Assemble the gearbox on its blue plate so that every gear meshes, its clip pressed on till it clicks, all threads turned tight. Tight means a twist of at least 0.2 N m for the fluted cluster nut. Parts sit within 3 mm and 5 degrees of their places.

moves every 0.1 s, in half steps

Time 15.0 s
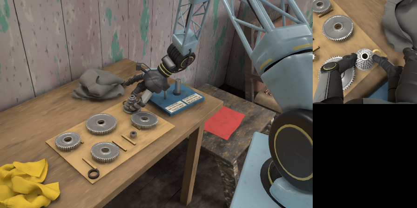C535 R485670499436577495492499600040t500467676i530610668m500531677r470611668e539518444

Rt500519494i500499501m500473491r500497502
R500496500i500498502m500472490
R500490500t500520494m500471490r500498501
R500480500t500521493i500498502m500470489r500498501
R500466500t500522493i500498501m500468489
R505452502t500522492m500467487r500499501
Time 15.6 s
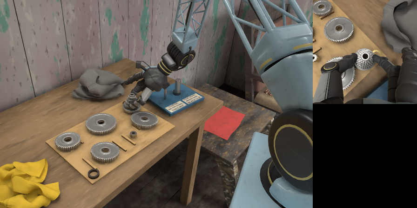C535 R484667499436577495492500600040t500467676i530608670m500531678r470607670e539516443

R517436507500496500500
R532424517500490500500t500523492i500498501m500465486r500498501e508464477
R550422530500482500500t500524491m500464485
R568430541500476500500i500498501m500462484r500498501
R583442548498472501500
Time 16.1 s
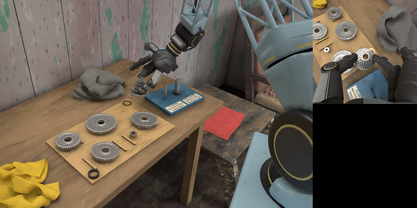C535 R494650504437577488480500598039t500468675i530605671m500531678r470605671e543508439

R589452550498470501500t500526491i500498501m500460483r500498501
R589464550499468498500
R580474545499468498500t500527490i500498501m500458482r500498501
R559486536500472500500i500498501m500457481r500498501
R538496523500476500500t500528489i500497501m500456480r500498501
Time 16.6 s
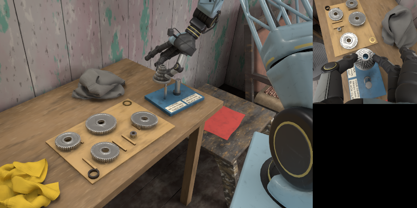C535 R515642516444577471454500589039t500468675i530603672m500531678r470603672e551516447

R520498512500482500500
R513500507500488500500t500530488i500498501m500455478r500498501
R507502505500492500500
R506504503t500531488i500498501m500453477r500497501
Rt500532487i500498501m500452476r500497501
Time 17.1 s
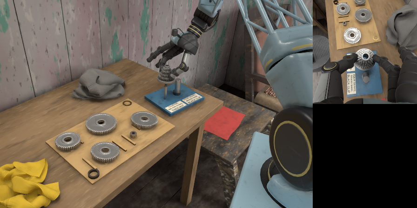C535 R519644518448577464444501583039t500468675i530600673m500531678r470600674e552521450

R502496499i500498501m500451475r500498501
hold
Rt500534486i500498501m500449474r500498501
Rt500534485i500498501m500448473
hold
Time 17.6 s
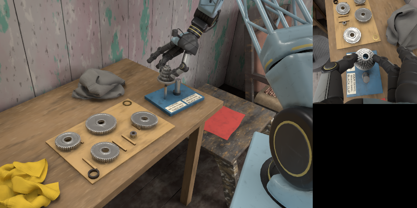C535 R519644518448577464445501583039t500469675i530597675m500531678r470597675e552521450

Rt500535485i500498501m500448472r500498501
R502494499
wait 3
R502498499501498502500
R502502499
R503506501
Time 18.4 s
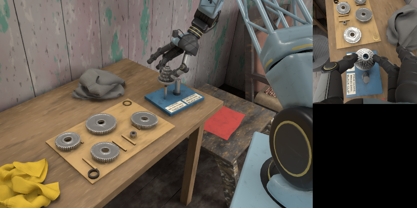C535 R519645518447577464444500583039t500469675i530596676m500531678r470595676e553521450

R503506501503502501500e493502499
R504506498e493500499
R503504496502500499500e498500501
R502504499
R500502500
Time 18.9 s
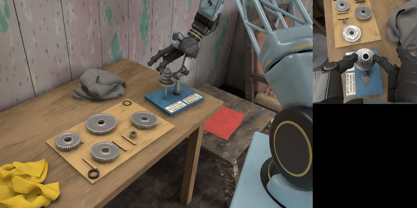C535 R519648518447578466444499583039t500469675i530596676m500531678r470595676e552522451

R500502500
R500504500
R502506499
R502506499
R502506499
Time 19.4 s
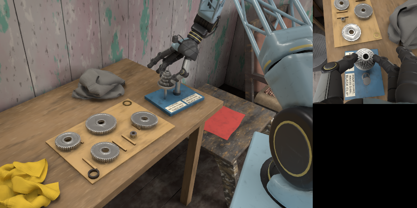C535 R519650518447578466444499583039t500469675i530596676m500531678r470595676e552524452

R500506500
R500506500
R502506499
R502506499
R502508499
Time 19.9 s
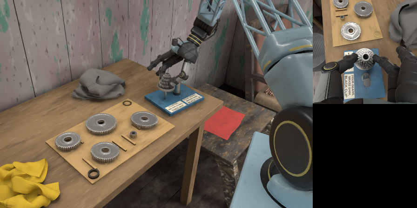C535 R519653518447578466444499583039t500469675i530596676m500531678r470595676e552525453

R502508499
R503506501
R503506501
R502506499
R502508499
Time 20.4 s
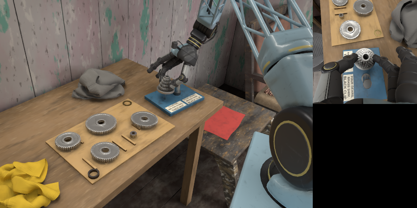C535 R519656518447578466444499583039t500469675i530596676m500531678r470595676e552527454

R502508499
R502508499
R503508501
R503508501
R503508501
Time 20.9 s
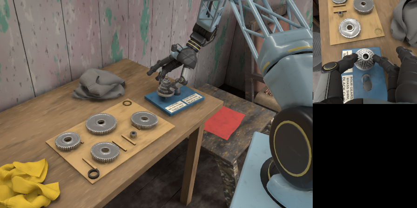C535 R519659518447578466444499583039t500469675i530596676m500531678r470595676e552529455

R503508501
R503508501
R503508501
R503510501
R503508501
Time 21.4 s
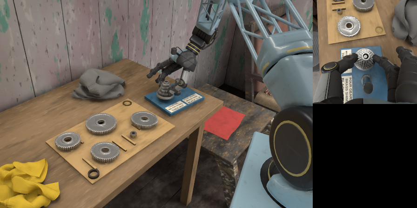C535 R519663518447578466444499583039t500469675i530596676m500531678r470595676e552531455

R503508501
R503506501
R503508501
R503508501
R503508501
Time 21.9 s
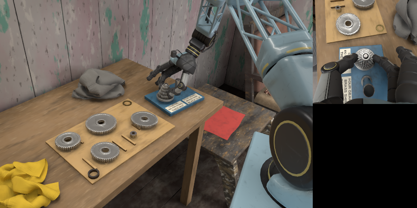C535 R519666518447578466444499583039t500469675i530596676m500531678r470595676e552533456

R503508501
R503508501
R503506501
R503502501
R502496499
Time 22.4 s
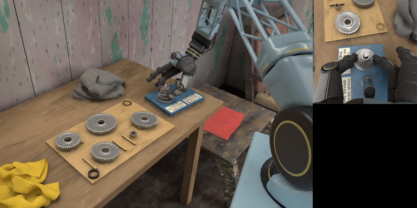C535 R519667518447578466444498583039t500469675i530596676m500531678r470595676e552535457

hold
R503496501i500499501m500447471
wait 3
R502500499t500530490m500453479r500499501
Rt500517497i500499500m500468490
Rt500491507i500498501m500499504r500497501
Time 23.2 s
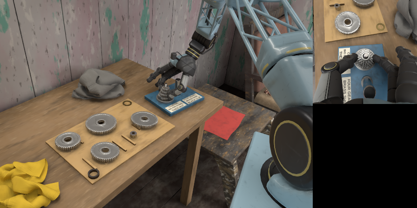C535 R519667518447578466444498583039t500468676i530595677m500531678r470595676e552534457

Rt500458506i500497501m500529506r500496501
Rt500447501i500497501m500555500r500497501
Rt500452496m500552497
Rt500471494r500499501
Rt500485495m500514496
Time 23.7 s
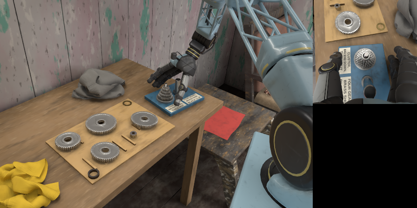C535 R519667518447578466444499583146t500415679i530591678m500585680r470591678e552535457

Rt500491496
R500498500t500498497i500497500m500501498r500497500
R496492497t500503498i500494500m500495499r500494500
R489484492t500507500i500491501m500492500r500491500
R479480482502498499500t500509500i500490500m500491500r500490500
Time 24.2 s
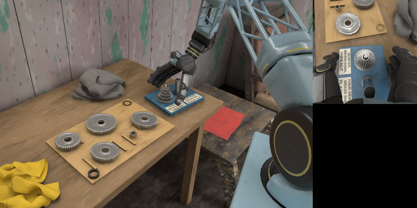C535 R518666517447578466444499583148t500413676i530584678m500584678r470584678e552533456

R468482470504496498500t500510500i500489500m500490500r500490500
R452482458509494495500t500509500i500489500m500489500r500490500
R437480448512492493500t500507500i500490500m500489500r500490500
R426480440513490491500t500506500i500496500m500491500r500491500
R421484434515490490500t500506500i500496500m500496500r500496500e433442441
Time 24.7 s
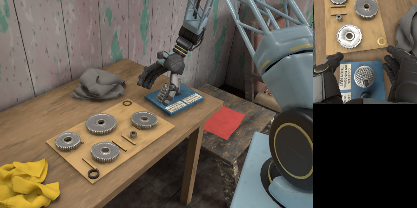C535 R505661506453583469440495580120t500425677i530569678m500568678r470568678e543520447

R419488430517488489500t500507500i500496500m500497500r500497500
R418488429516488487500t500501500i500497500m500497500r500498500
R419490430514488488500t500514501i500490500m500489500r500490500
R417494431514488488500t500500499i500499500m500499500r500499500
R416494430514488488500t500502499
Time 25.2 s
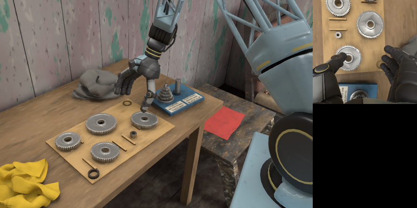C535 R483659487465591477431491572102t500435677i530562678m500560678r470561678e526508431

R416496430514488488500
R417496431514486488500e430480431
R417498431514486488500e428486427
R416500430514486488500e429490425
R418502429513488486500
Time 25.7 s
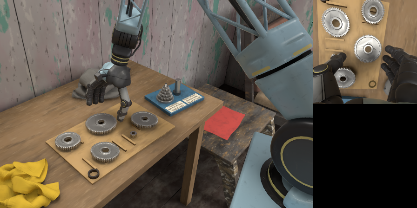C535 R461659469477596486422491562108t500433676i530565678m500564678r470565678e508503412

R417504431511488487500
R417508431511486487500
R421510434513486486500
R423512435513486486500
R436514446511486487500
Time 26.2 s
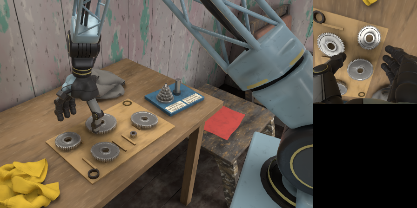C535 R440661451490599494414495551108t500433676i530565678m500564678r470565678e490506392

R451516461509488488500e444528435
R467516473508490489500e456526449
R478514480507492492500
R489514492
R495510498502498499500
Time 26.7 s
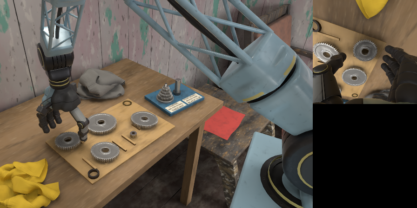C535 R431665444499600500410499544108t500433676i530565678m500564678r470565678e480512381

R497506499
R499502498
hold
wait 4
R501500502
hold
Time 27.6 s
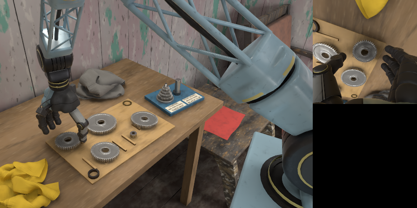C535 R431666444499600500410499543108t500433676i530565678m500564678r470565678e480512381

hold
hold
R500504500t500504500i500497500m500497500r500497500
R499508498t500505500i500496500m500496500r500496500
R501512497i500496500m500496500
R501510497t500503500i500496500m500496500r500496500
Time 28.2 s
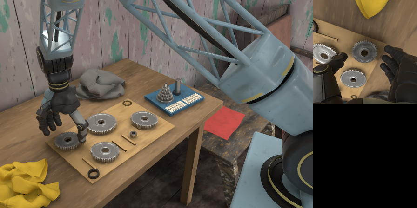C535 R431667444499600500410499543101t500437676i530562678m500561678r470562678e479513381

R500510500t500502500i500496500r500496500
R500510500502502499500t500502500r500497500
R499512498t500502500m500498500
R501512497500500500500t500514500i500493500m500492500r500493500
R500512500t500501500i500499500m500499500r500499500
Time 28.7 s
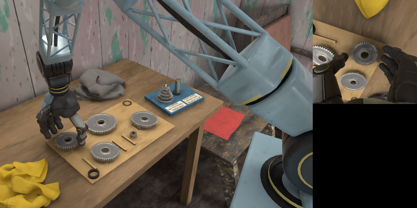C535 R431670443499600501410499544093t500441676i530557678m500557678r470557678e478515382

R501512502t500508500i500496500m500496500r500496500
R500512500t500495500i500503500m500504500r500503500
R500510500m500503500
R500510500
R500508500
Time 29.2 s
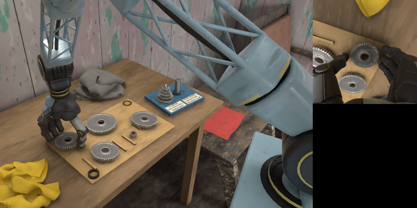C535 R431673444499600500410499544093t500441676i530557678m500557678r470557678e477517383

R500506500
R500504500
R501506497
R502506499
R500504500
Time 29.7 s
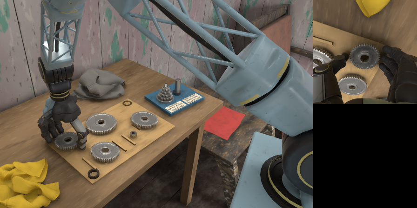C535 R431675444499600501410499544094t500440676i530558678m500558678r470558678e477518383

R500500500
hold
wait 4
R499498498t500504500i500497500m500497500r500497500
R498496496t500507500i500494500m500494500r500494500
Rt500510500i500490500m500490500r500491500
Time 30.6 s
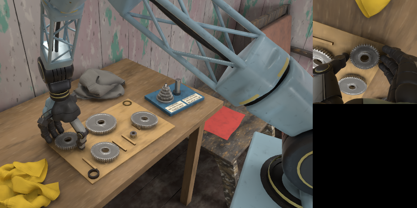C535 R431674443499600500410499544089t500443676i530556678m500556678r470555678e477518383

Rt500510500i500489500m500489500r500489500
Rt500509500i500488500m500488500r500488500
Rt500498500i500488500m500501500r500488500
Rt500513498i500496499m500493499r500496499
Rt500528495i500492498m500485498r500492498
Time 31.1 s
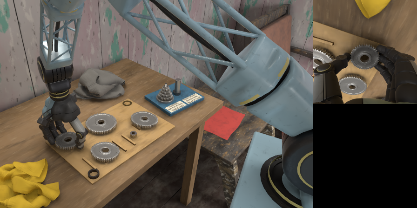C535 R431674443499600500410499544080t500447676i530540678m500550678r470542678e477517383

Rt500541490i500487497m500478497r500487497
Rt500537490m500477497r500484497
Rt500539489i500482497m500471496r500479496
Ri500482496
R500498500
R500492500
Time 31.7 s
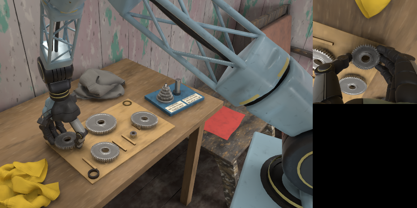C535 R431674443499600501410499544076t500452676i530540677m500552678r470543678e477517383

R503484501
R508474507
R517468514
R531466527500502500500
R547466540
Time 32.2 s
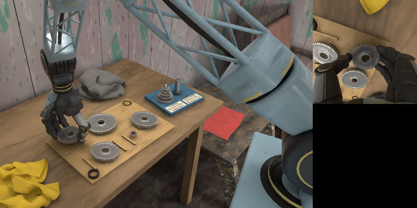C535 R434668446499600501410499544076t500452676i530540677m500552678r470543678e480513383

R564466554500504500500
R575470562499508498500
R577472565500510500500
R579474566500508500500e535482535
R580474568500508500500
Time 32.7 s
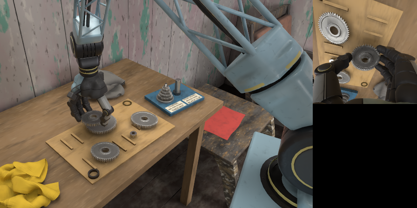C535 R453661462499600501413499550076t500452676i530540677m500552678r470543678e490506393

R580476568500510500500
R580478568499510498500
R580478568499510498500
R580480568500508500500
R582480567502508499500e534494536
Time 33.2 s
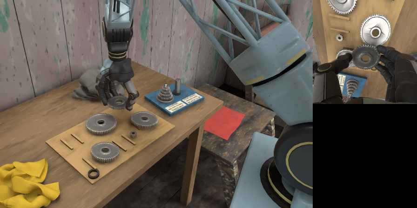C535 R475656480499600500418500557076t500452676i530540677m500552678r470543678e500503404

R582482567502510499500e531498536
R578484567500510500500e533502539
R580484568500508500500e535504543
R581484570500508500500e536504542
R580486568502510499500e536506542
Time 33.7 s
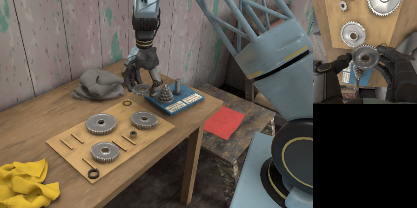C535 R496652498500600500423500563076t500452676i530540677m500552678r470543678e510504415

R580488568502510499500e536510542
R582488567500510500500e535514543
R582490567501508502500e536516544
R580494568503508501500
R577496565502510499500
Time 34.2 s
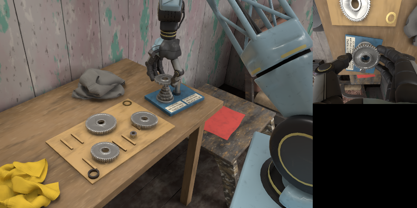C535 R518650516499600501428499570076t500452676i530540677m500552678r470543678e519508426

R565500556500510500500
R553504542500508500500
R538506532502506499500
R525508521502504499500
R516510512
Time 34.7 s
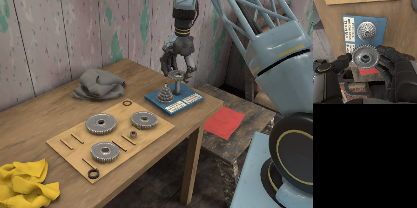C535 R531651527500600501433499574076t500452676i530540677m500552678r470543678e525513435

R508508507500502500500
R503504501
hold
hold
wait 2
R497500499
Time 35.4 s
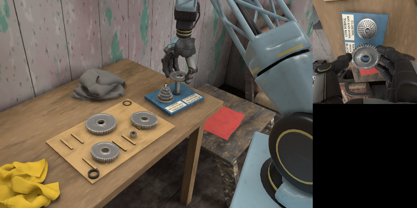C535 R532653528500600501434500575076t500452676i530540677m500552678r470543678e526514436

R495504498502500499500
R495508498
R499506498
R500504500
R500504500
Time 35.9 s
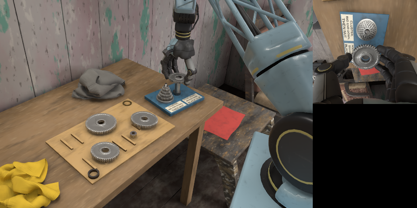C535 R531655528500600501434499575076t500452676i530540677m500552678r470543678e525515436

R499506498
R500508500
R500508500
R500508500
R502508499
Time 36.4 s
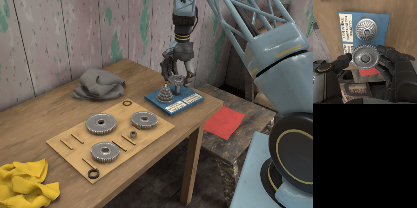C535 R531658528500600501434499575076t500452676i530540677m500552678r470543678e525517437

R502510499
R500510500
R500510500
R500508500
R502508499
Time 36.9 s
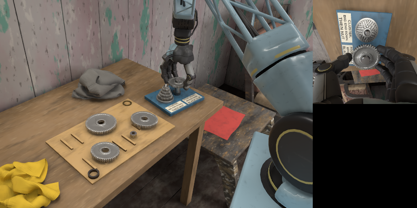C535 R531661528500600501434499575076t500452676i530540677m500552678r470543678e525518438

R502510499
R502510499
R500510500
R500510500
R500510500
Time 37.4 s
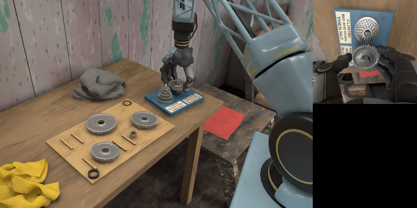C535 R531664528500600501434499575076t500452676i530540677m500552678r470543678e525520439

R502508499
R502508499
R500510500
R500510500
R502510499e492510502
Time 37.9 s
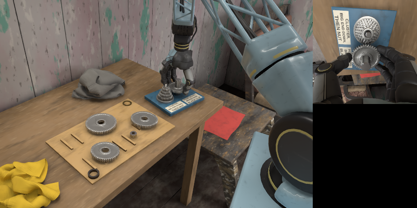C535 R531667528500600501434499575076t500452676i530540677m500552678r470543678e525522440

R502510499e494508501
R500510500
R500510500
R500508500
R502508499
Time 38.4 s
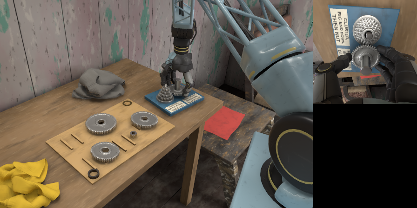C535 R531670528500600501434499575076t500452676i530540677m500552678r470543678e524524441

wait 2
R500504500t500533494i500486498r500484499
Rt500521498i500501502m500482500r500498501
Rt500496506i500532504m500500504r500527505
Rt500471505i500569490m500522503r500562492
Rt500460501i500569483m500537499r500568483
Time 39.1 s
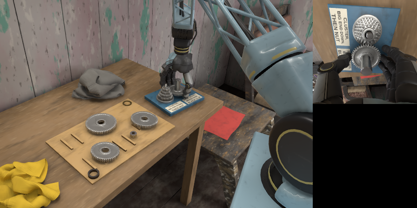C535 R531671528500600502434499575088t500446680i530571682m500557682r470570682e524524441

R499502498t500464496i500546481r500547480
Rt500477494i500520488m500519496r500521487
Rt500488496i500511492r500513490
R500500500t500495498i500509493r500508494
R500498500t500499499m500499500r500507495
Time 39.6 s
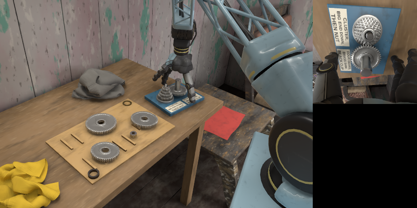C535 R531671528500600501434499575152t500408676i530621660m500590678r470621660e524524441

R499490498t500504500m500495500
R496480493t500507500m500492500
R489470483505500497500t500510499m500490499
R479466470512500493500t500510499m500490499
R468466454522500490500t500509499m500490499
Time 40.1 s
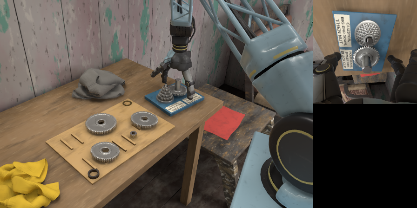C535 R529666525502600505434497575135t500419676i530624657m500578678r470625657e521518436

R461470441529502486500t500507500m500496500
R455474431532502487500t500506500m500495500e437444405
R449478423533500489500t500505502i500498502m500482502r500498501e445448403
R450482425532500492500t500496499i500501500m500497500r500500499e451458410
R453488430529500495500t500499499r500501499e450474416
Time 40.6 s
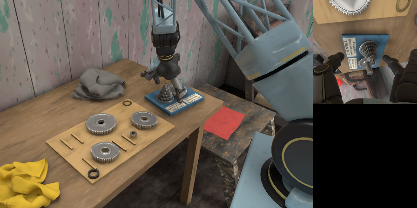C535 R517659508511594533434482573113t500426677i530624658m500563679r470623658e507504413

R455494434529500498500t500501500m500503500e443486417
R454494427531498503500t500503500m500504500
R447494420533498510500t500503500m500502500
R448496417534496516500
R450500420531494519500
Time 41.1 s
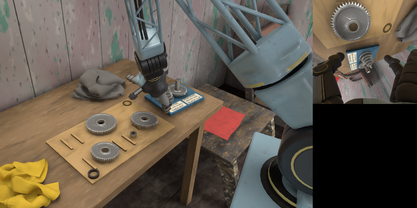C535 R504657488504581558435458564118t500428676i530624658m500569679r470625657e495500391

R448502417523492526500
R442502411510492531500
R443502413494492531500
R443502417480490527500
R448504426469492519500
